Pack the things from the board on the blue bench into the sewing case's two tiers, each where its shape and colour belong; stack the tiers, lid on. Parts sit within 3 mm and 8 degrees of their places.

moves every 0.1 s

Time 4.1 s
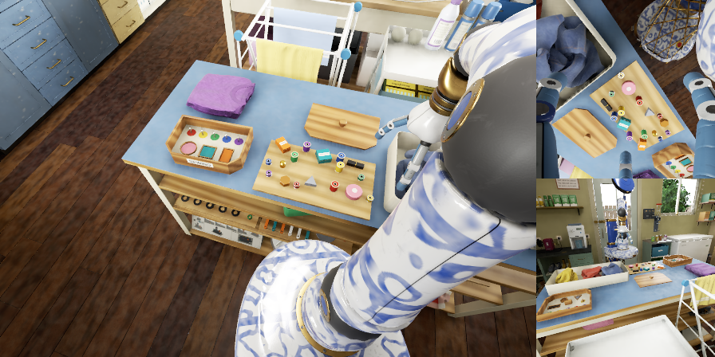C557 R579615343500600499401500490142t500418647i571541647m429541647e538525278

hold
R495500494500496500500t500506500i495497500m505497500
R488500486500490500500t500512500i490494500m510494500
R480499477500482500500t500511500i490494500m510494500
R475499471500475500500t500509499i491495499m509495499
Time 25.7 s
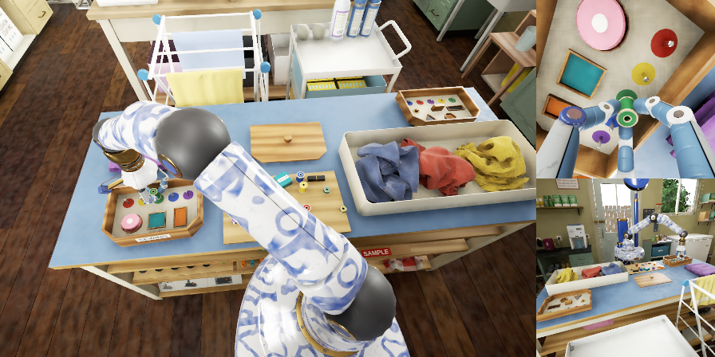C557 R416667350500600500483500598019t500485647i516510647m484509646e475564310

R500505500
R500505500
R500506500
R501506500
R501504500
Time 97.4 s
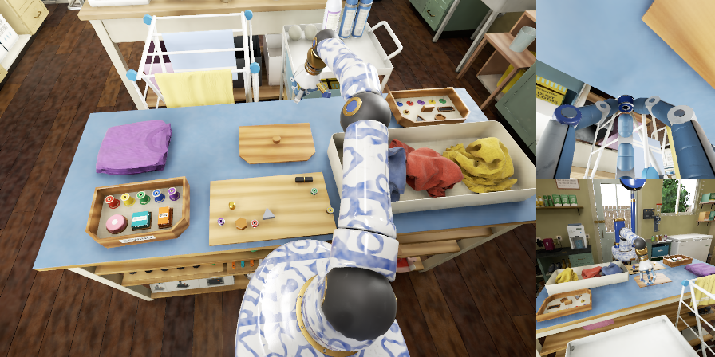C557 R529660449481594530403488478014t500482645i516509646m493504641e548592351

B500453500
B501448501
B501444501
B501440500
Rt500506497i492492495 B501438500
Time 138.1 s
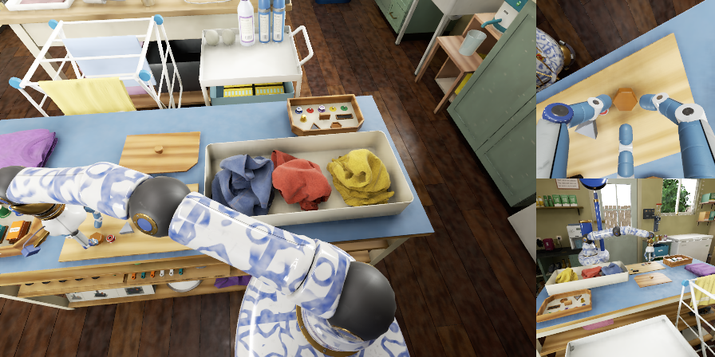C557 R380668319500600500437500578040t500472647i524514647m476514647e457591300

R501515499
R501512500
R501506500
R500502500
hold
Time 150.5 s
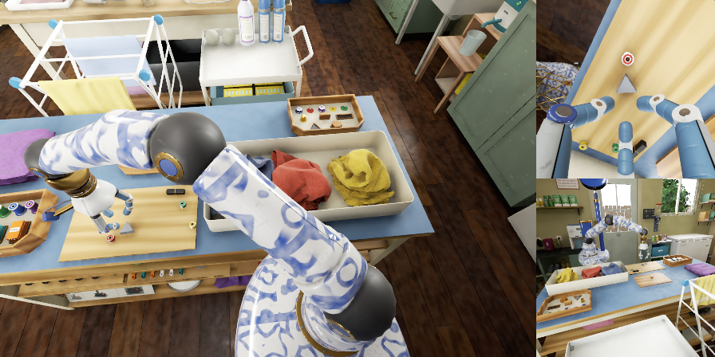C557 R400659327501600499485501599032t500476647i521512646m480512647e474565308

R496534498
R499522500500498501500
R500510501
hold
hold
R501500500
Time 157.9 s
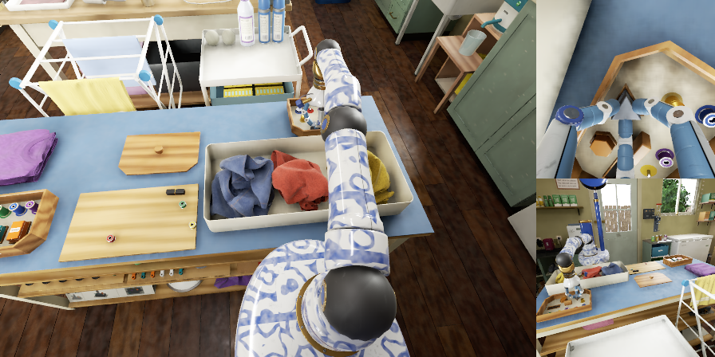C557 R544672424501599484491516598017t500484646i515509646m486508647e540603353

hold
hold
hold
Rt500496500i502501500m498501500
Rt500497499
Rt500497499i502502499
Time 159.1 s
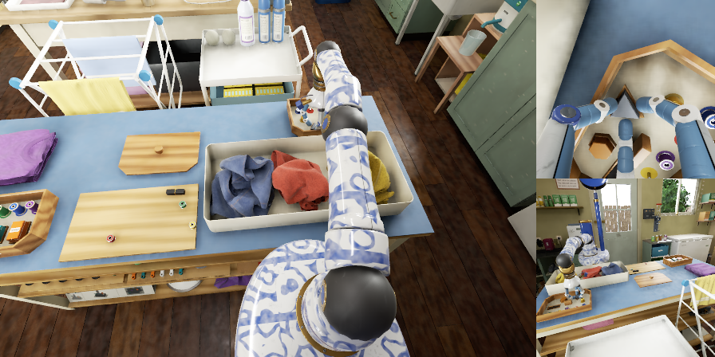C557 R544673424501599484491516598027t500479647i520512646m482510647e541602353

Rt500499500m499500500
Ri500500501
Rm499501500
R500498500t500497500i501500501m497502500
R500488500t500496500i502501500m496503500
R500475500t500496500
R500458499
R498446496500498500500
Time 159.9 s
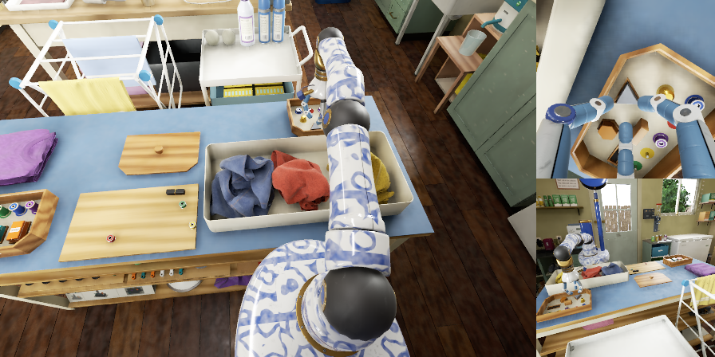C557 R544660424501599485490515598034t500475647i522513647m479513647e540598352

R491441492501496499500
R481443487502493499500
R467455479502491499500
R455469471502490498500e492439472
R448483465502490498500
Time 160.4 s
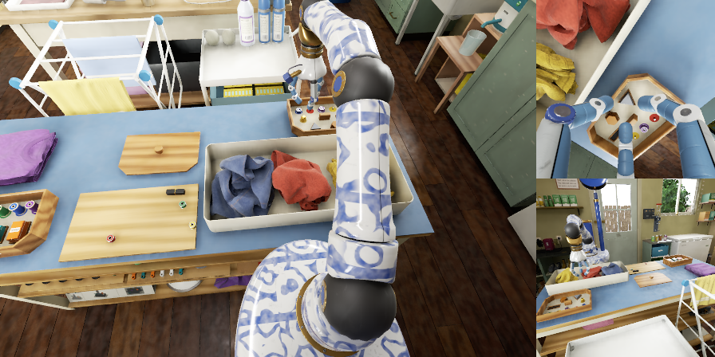C557 R529637414506599489477512597035t500475646i522513647m478513647e538568343

R446492462502489499500
R446498462503488499500
R446500462503488499500
R445500462503487499500
R446500463503487499500
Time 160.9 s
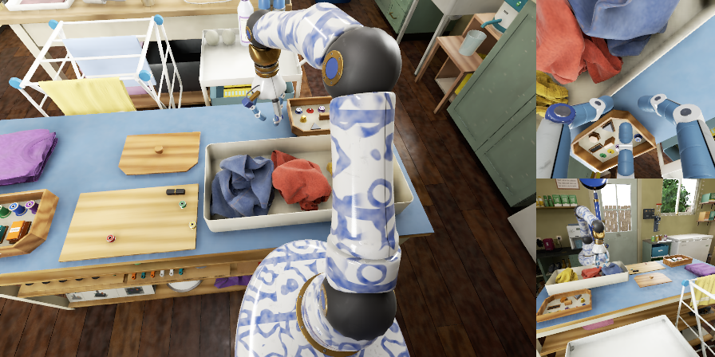C557 R501636395510599497456507590035t500475646i522513647m478513647e529549329

R447500463503486499500
R447499463504486499500
R446499463504486500500
R446500463504486500500
R447500463504486500500
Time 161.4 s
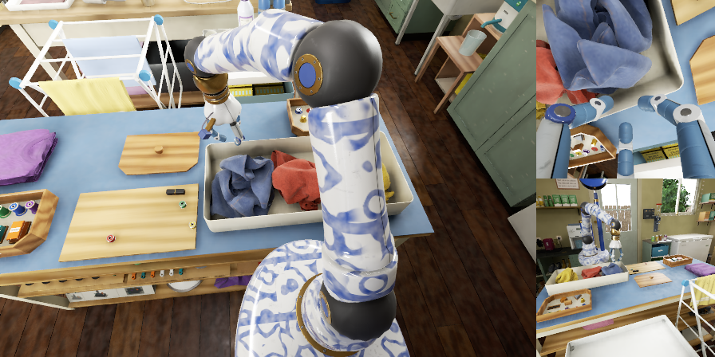C557 R473636377511599508435501576035t500475646i522513647m478513647e518542319

R447500462504485500500
R446499462504485501500
R447500463504486501500e480501492
R447500463504486501500
R446500463504485501500
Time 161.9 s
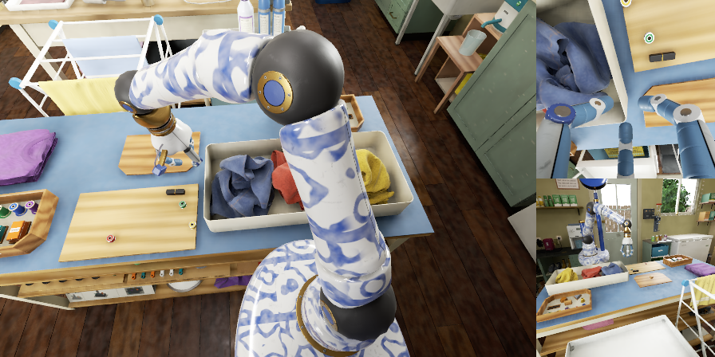C557 R444636358507598518418496557035t500475646i522513647m478513647e507541313

R447500463504486502500
R447500463504486502500
R447500463504486502500
R447499463504486502500
R447501463503487503500
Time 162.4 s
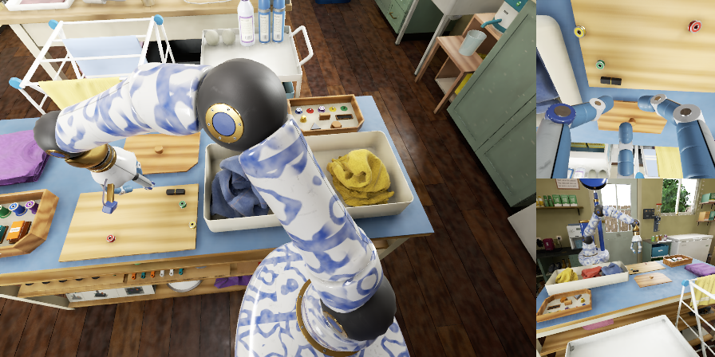C557 R416636339499597526406490534035t500475646i522513647m478513647e493546308

R448504464503488503500
R450513466503488503500
R454525468503489503500
R462539474503489503500e470528495
R471550480503490503500e474529498
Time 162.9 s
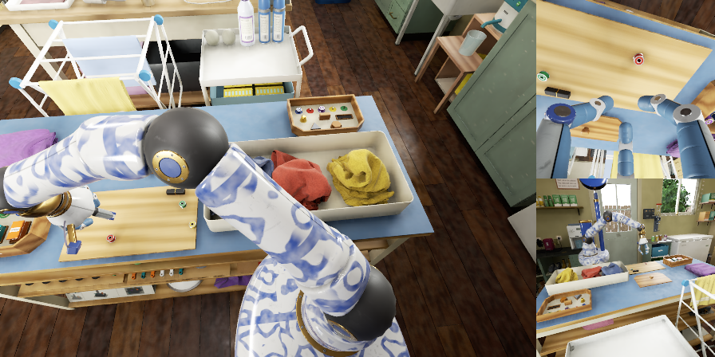C557 R393649324490595530402486514035t500475646i522513647m478513647e476558303

R483551488502492503500
R491547494501493502500
R497534498501495502500
R500522500501497501500
R501510501
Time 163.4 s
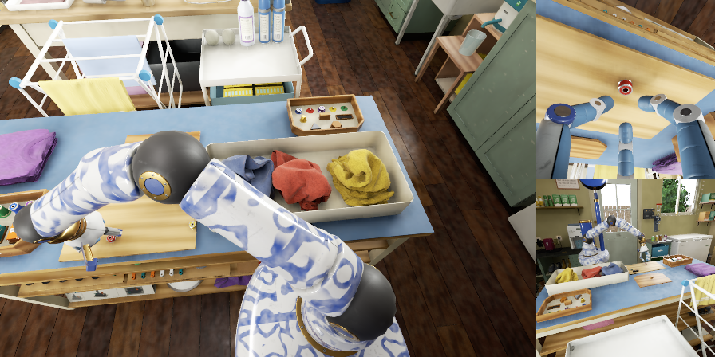C557 R388667321485594531401483504035t500475646i522513647m478513647e468567303

R501504500
R501500500
hold
hold
hold
R499507501
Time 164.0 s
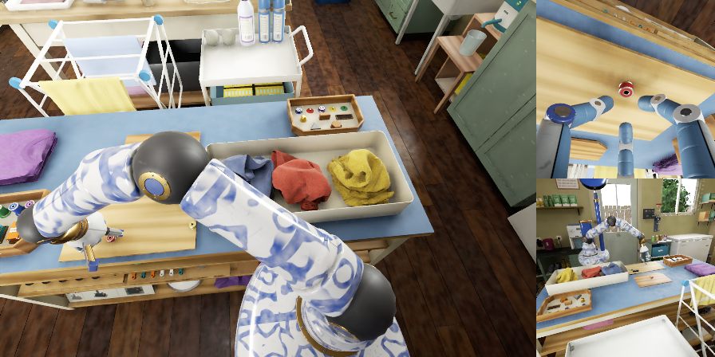C557 R389667321485594531402483504035t500475646i522513647m478513647e468567303

R499514501
R499516501
R500512500
R500506501
hold
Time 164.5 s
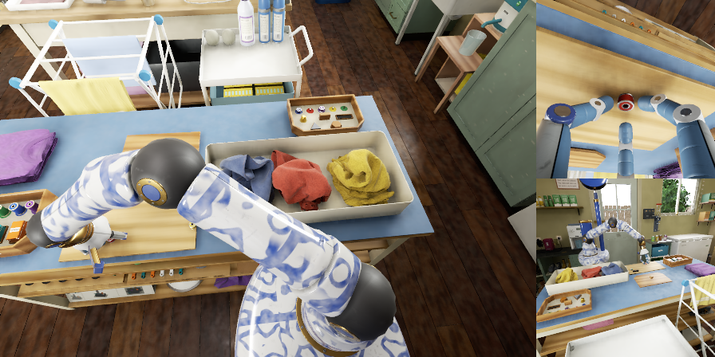C557 R388673321485594531401483504035t500475646i522513647m478513647e466571303

R500500500
hold
Rt500502500i498498500m503498500
Rt500508500i493496500m507496500
Rt500503500i498499499m502499499
Rt500504498i494496497m506496497
Rt500507497i490494495m510494495
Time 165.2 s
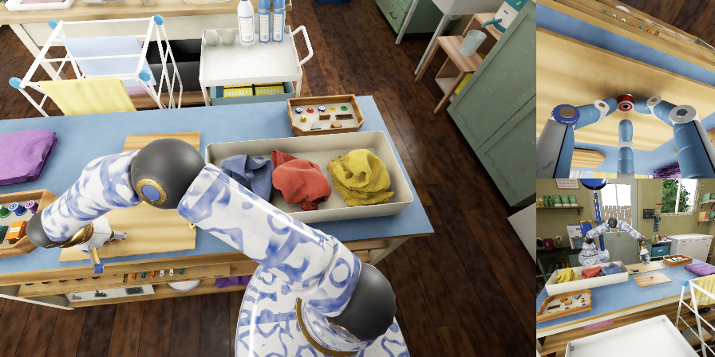C557 R388674321485594531401483504022t500480645i516510645m484509645e466571303

Rt500504501i498499501m502499501
Rt500497501i504502502m500500502
Rm499500503
Rt500502499i497497499m501500500
Rt500508498i491494497m506497497
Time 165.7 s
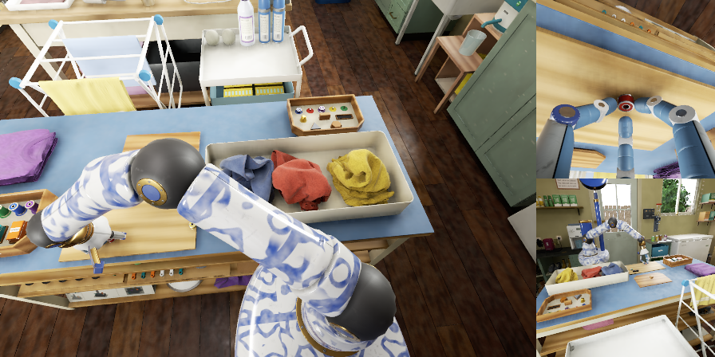C557 R388674321485594531402483504020t500481646i516510646m487507646e466571303

Rt500511496i488493494m509495494
Rt500499500i500499500m500499500
Rt500502499i498495498m501499500
Rt500505497i495492496m504498499
Rt500508497i493492496m506497497
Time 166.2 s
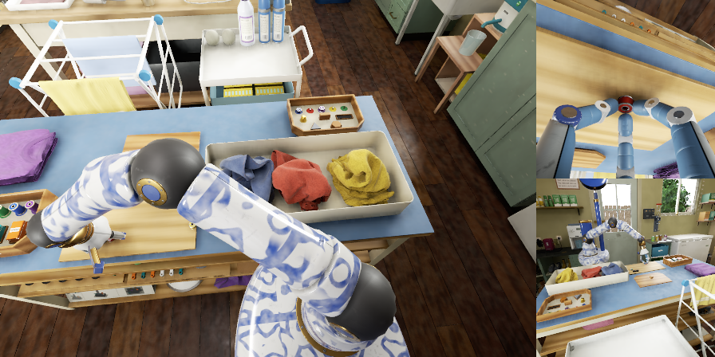C557 R388674321485594531402483504013t500482646i514510645m493504643e466571303

Ri493493496m506497497
Ri493492496m503498499
Rm500499500
Rt500508497
R500498500
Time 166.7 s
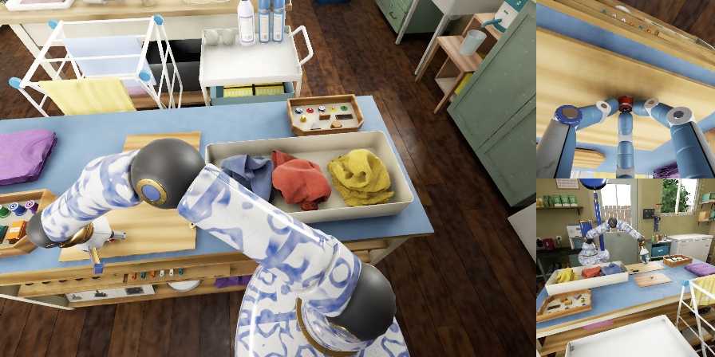C557 R388674321485594531402483504010t500482646i513510645m495502642e466571303

R501488500
R501475501i494490496m501500500
R503458503500499500500
R507446505500498500500
R514440511500497500500
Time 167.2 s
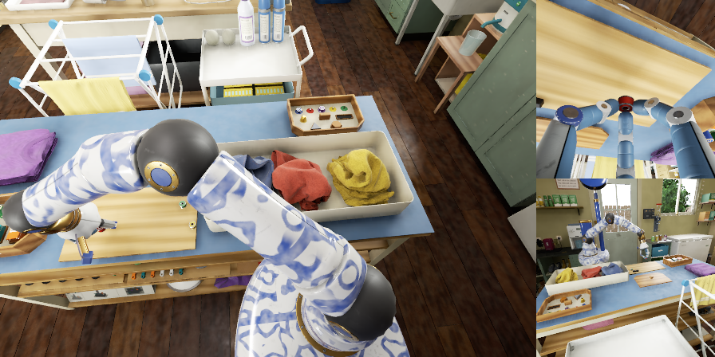C557 R390655323484594531402483502010t500483646i514510646m496502642e472562303

R521443518501497500500
R531453526501497499500i493489495e537469510
R539464533501497499500
R545479539500497499500
R549490542500497499500t500508496i493489495m499500500
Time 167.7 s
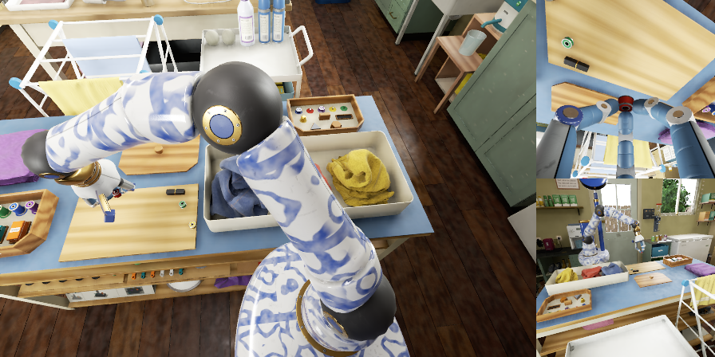C557 R409636338483594531402483496010t500483646i514509646m496502642e491546307

R550497543500497499500
R550499543501497499500
R550500542501497500500
R551500542501497500500i493490495m502499499
R550500542501497499500
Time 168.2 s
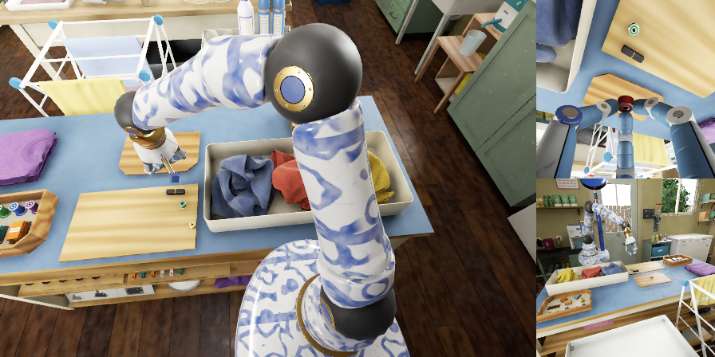C557 R435636360481593531402483490010t500483646i514509646m496502642e511539311

R549500542501496499500
R550500542501496499500i494489495m500501500
R551499543501497499500
R550500543501497499500e534505514
R550500543501496500500i493490495m501499499e535507515
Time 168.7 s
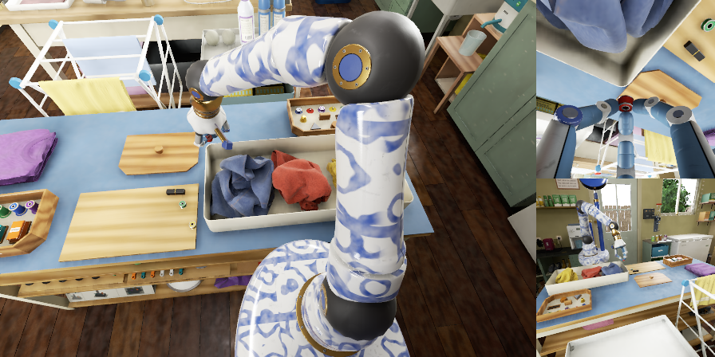C557 R461636382480593531403485483011t500483646i515509646m496503642e527539316

R551500543501496500500
R550499543501496500500
R549500542501496500500m501500500
R550500543501497500500
R550500542501497500500
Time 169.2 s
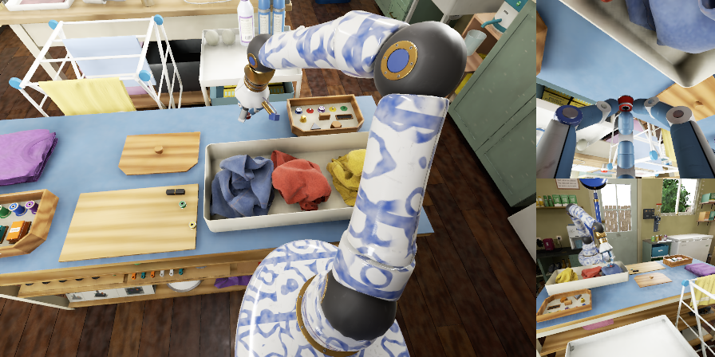C557 R487636404477593530404484476010t500483646i515509646m496503642e544545324

R550499542502496500500
R550499542502496499500
R550500542501497499500
R549500542501497500500
R550501543502497500500
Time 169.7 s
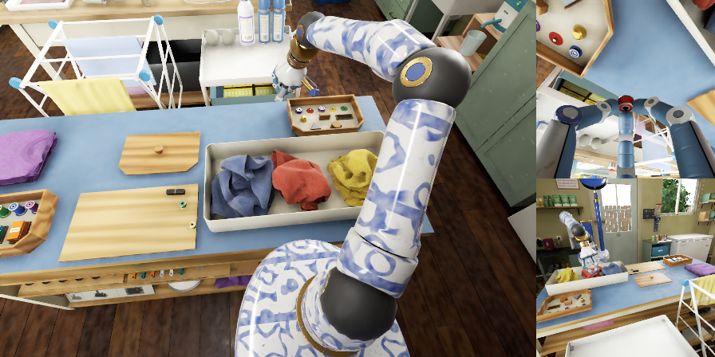C557 R513636425475592529406485470010t500483646i515509646m496503642e557558332

R550503542502497500500
R549507542
R546518540501498500500
R541530536501497499500
R531545527
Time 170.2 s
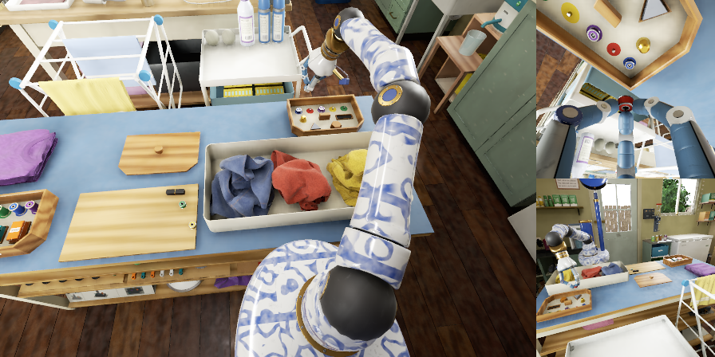C557 R537645445474592529408485464010t500483646i515509646m496503642e559580344

R521554518502499499500
R511554510502499500500
R503547505
R499535502
R499522500
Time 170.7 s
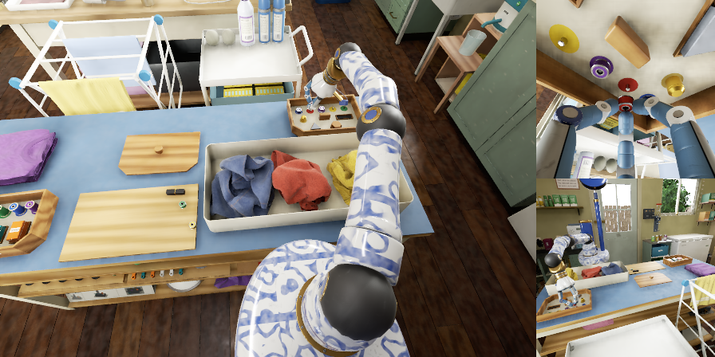C557 R541668448473592530408485463010t500483646i515509646m496503642e558598349

R500510500
R500503500
hold
hold
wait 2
R499500500499499500500
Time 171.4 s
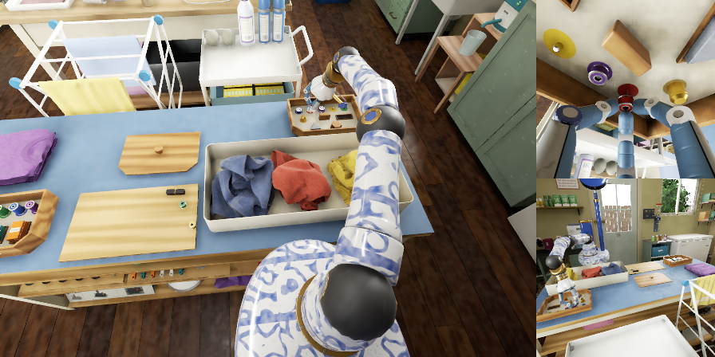C557 R541670448473592530408485463010t500483646i515509646m496503642e558599349

R498502500498499500500
R498504500497500500500
R500505500t500507497i494491496m501499499
R500505500
R500505499
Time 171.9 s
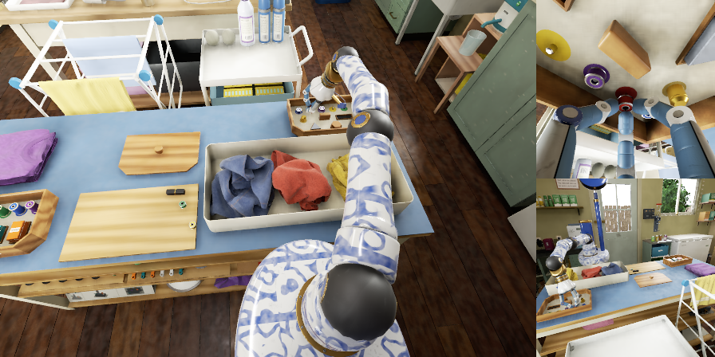C557 R540672448473592527408484463010t500483646i515509646m496502642e554603351

R500504500
R500504500
R500504500
hold
hold
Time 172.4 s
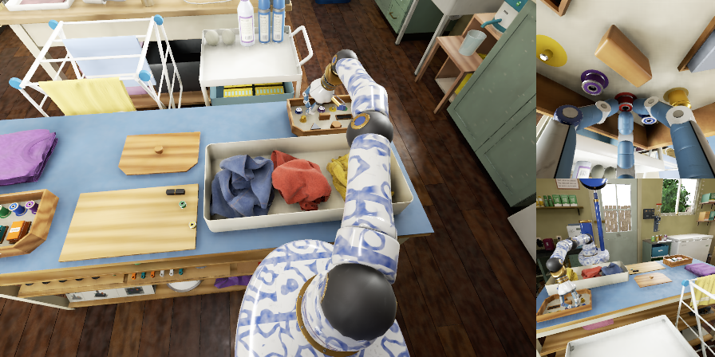C557 R541674448473592527408484463010t500482646i515509646m496502642e554604351

Rt500506497i495493496
Rt500502499i498498499m500499500
Rt500499500i501500500m499500500
Rt500499500i501501500m499501500
Rt500498500i502501500m498502500
Rt500498500i503501500m497502500
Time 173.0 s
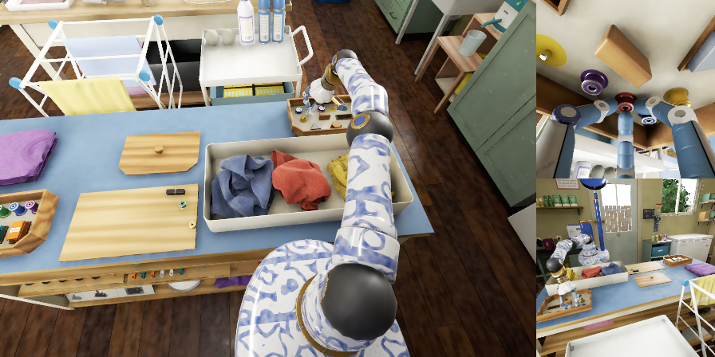C557 R540674448473593527408484463014t500480646i516510646m496503642e554604351

Rt500495500i505502500m493504502
Rt500494500m489506503
Rt500494501i504502501m489506504
Ri504502501m491505503
Rt500496501m494503502
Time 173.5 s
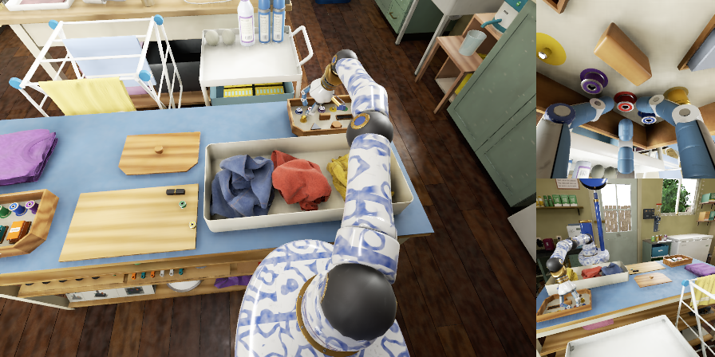C557 R540674448473593527408484463029t500475646i520512646m484510645e554604351

Rt500499501i501500501m497501501
Rt500503499i496497499m503498499
Rt500507498i491495497m508495497
Rt500508497i490494496m510494496
Rt500498501i504502501m495503501
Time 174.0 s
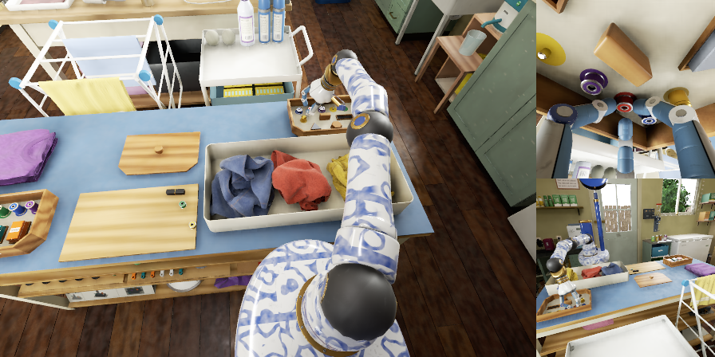C557 R540674448473593527408484463019t500480645i514509644m487507644e554604351

R500492500t500494502i509505503m490506503
R500481500t500493502i511505503
R499464499500502500500t500497501i505503501
R498450498499505499500i501500500
R492441493498509499500e504458491
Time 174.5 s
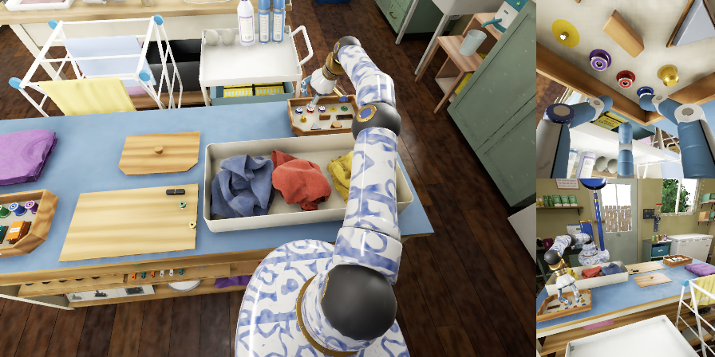C557 R540661448475593528407485466037t500474647i524514647m478513647e555595350

R483440487498513499500e506450486
R473447479497516499500
R463459470496518499500
R454474464495519499500
R450486460495521500500
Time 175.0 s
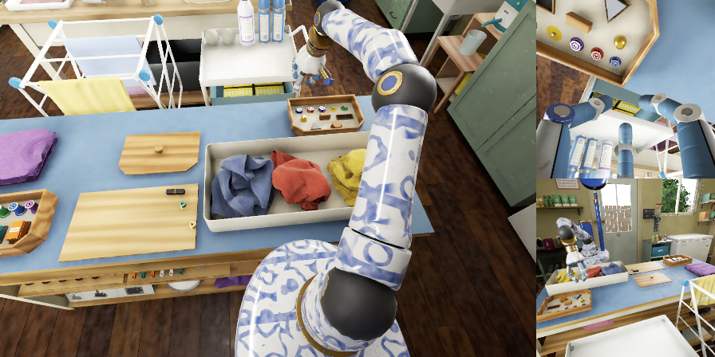C557 R525637436485595529401486495037t500474647i523513647m478513647e554568340

R448495459495522500500
R448499458495523500500
R449500459494523500500
R448500459494523501500
R448500459494524501500
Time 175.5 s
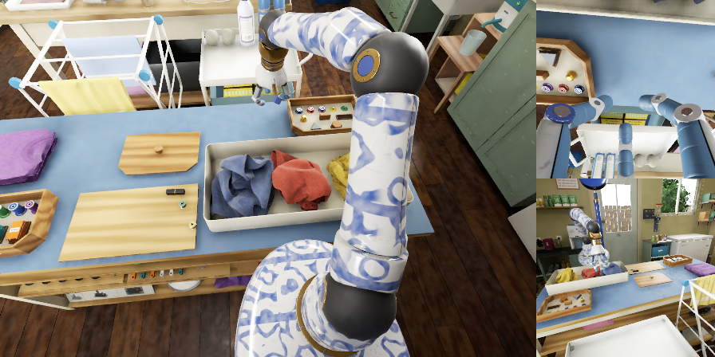C557 R499636415496597525408487536037t500474647i523513647m478513647e538551331

R448499459495525502500e468489490
R449499460495525502500
R450500460495524502500
R449500459495524503500
R448500459495524503500
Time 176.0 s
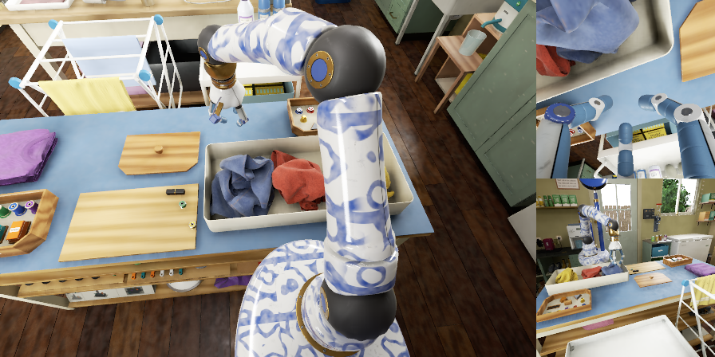C557 R472636394503598518432489573037t500474647i523513647m478513647e521547325

R449499459496524503500
R449500459496523503500
R450501459497522504500
R450503460497521504500
R451508461497519504500
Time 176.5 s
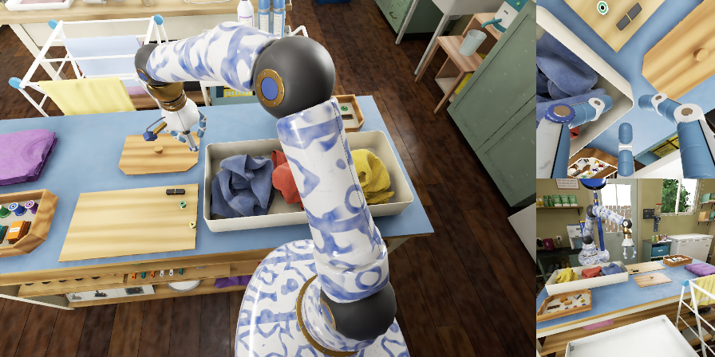C557 R446636373503599511468490594037t500474647i523513647m478513647e505547320

R453518462498518503500e472511496
R461532469498517503500
R472547477499515503500
R484553488499510503500
R494550495500505502500
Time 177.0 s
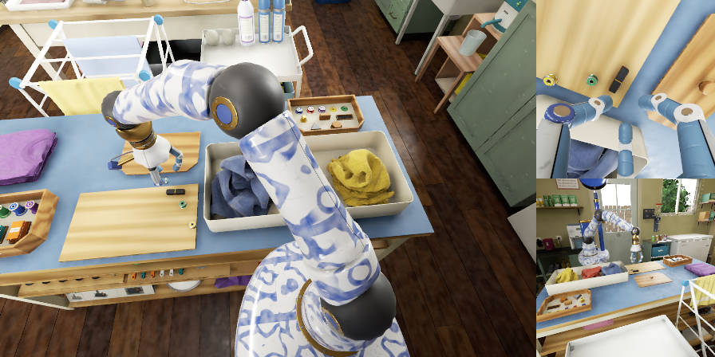C557 R428655359501600508495492600037t500474647i523513647m478513647e492556320

R500539500
R501527500
R501515500
hold
hold
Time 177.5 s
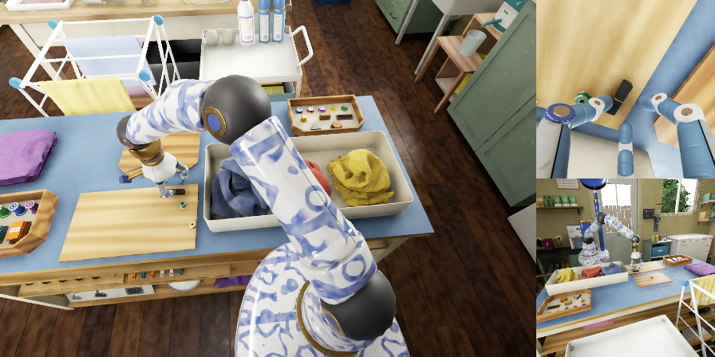C557 R428667359500600508496492600037t500474647i523513647m478513647e489561322

hold
R500501500
R501507499
R503512497
R503514497
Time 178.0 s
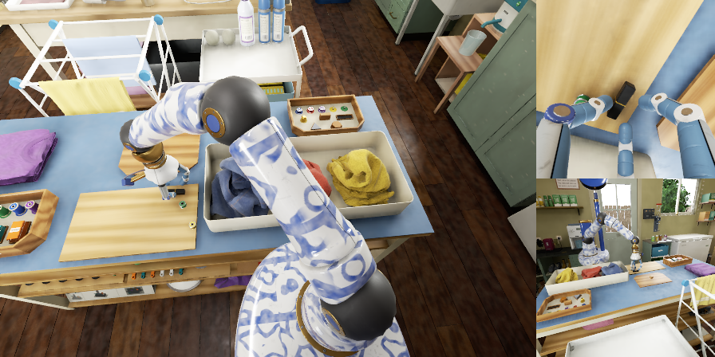C557 R429671358500600508496492600037t500474647i523513647m478513647e488562322

R501512499
hold
R500502500
hold
hold
Rt500505501i497498501m503498501
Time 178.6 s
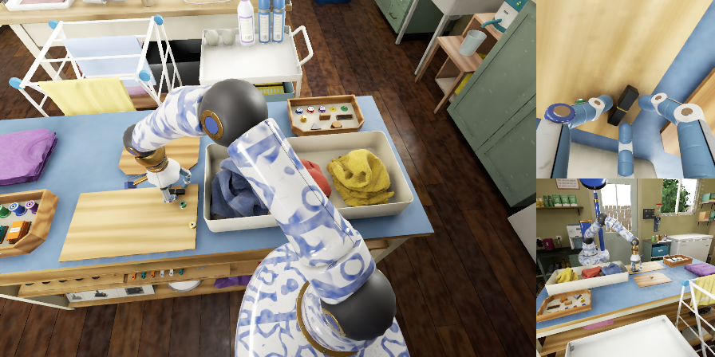C557 R429673358500600508496492600037t500474647i523513647m478513647e487563323

hold
Rt500506500
Rt500506499i496498500m505498500
Rt500504499i495498499m505497499
Ri495498499
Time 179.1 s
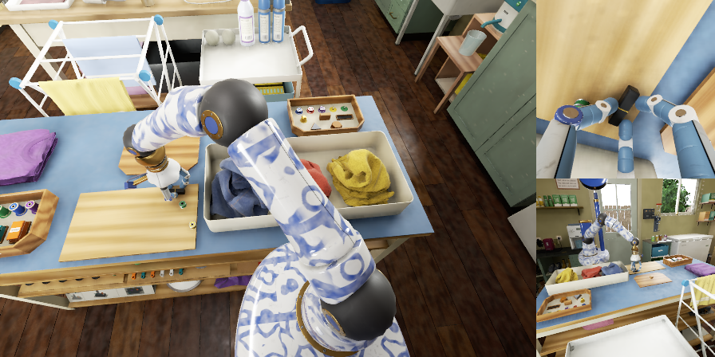C557 R429673358500600508496492600025t500481647i518511648m482511648e487563323

Rt500503499i495497498m504497498
Rt500504498i495496498m505496497
Rt500505498i495496498m506495497
Rt500506498i496495499
Rt500507497
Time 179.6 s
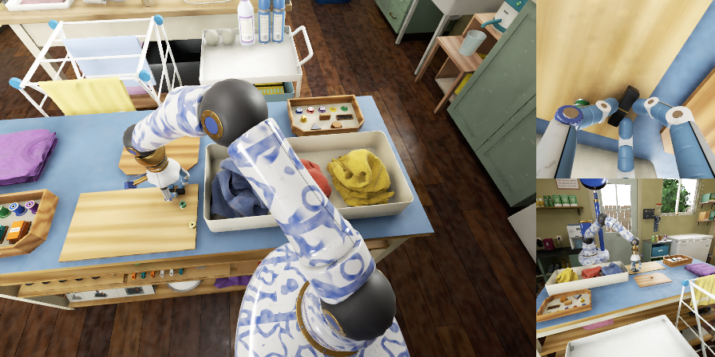C557 R429673358500600508496492600019t500482647i514509647m486509646e487563323

Rt500508496m503496499
R500498500
R500488500
R500474500
R500457500e514482494
